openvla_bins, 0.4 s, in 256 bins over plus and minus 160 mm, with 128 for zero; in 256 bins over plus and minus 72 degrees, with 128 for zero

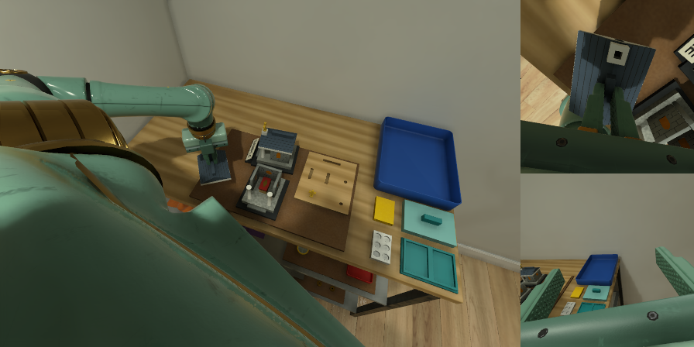R 560 257 57, 14 -77 63, 99 6 -15, 110. L -146 -41 701, 0 57 82, 97 -20 14, 10. Base. Head 46 55. Camera 669, 0 -58 -82

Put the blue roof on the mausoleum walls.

128 128 128 128 128 128 255 145 122 111 128 101 89 1 128 128 128 128 128
